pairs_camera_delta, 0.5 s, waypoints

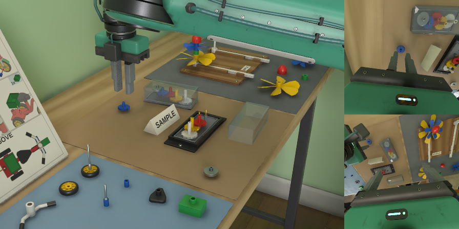R 47 -262 1056, -1 88 47, 55 -39 74, 110. L -108 -62 1058, 0 88 47, 87 23 -43, 20. Camera 503, 1 -88 -47

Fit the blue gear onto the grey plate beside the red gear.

R: position x=+0 y=+0 z=+0 rotation rx=+0.0 ry=+0.0 rz=+0.1 | L: position x=-3 y=+31 z=+17 rotation rx=+0.1 ry=-0.2 rz=+0.2
